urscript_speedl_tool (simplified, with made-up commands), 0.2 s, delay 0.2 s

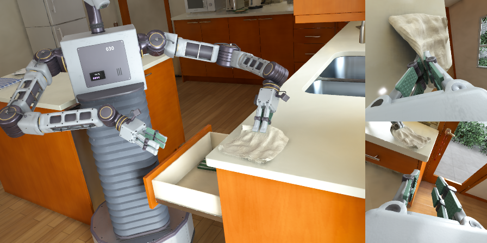R -181 598 1214, 79 44 -43, -48 0 -88, 41. L 202 593 1222, -41 68 -61, -38 -73 -57, 3. Camera 1546, -6 39 92, 99 14 0

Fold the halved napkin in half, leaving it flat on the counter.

right: speedl(in_tool([0.000, 0.001, 0.000, 0.00, 0.00, 0.00]), a=5)
right: rq_move(162)
left: speedl(in_tool([0.004, -0.034, -0.032, -0.28, 0.01, 0.01]), a=5)
left: rq_move(250)
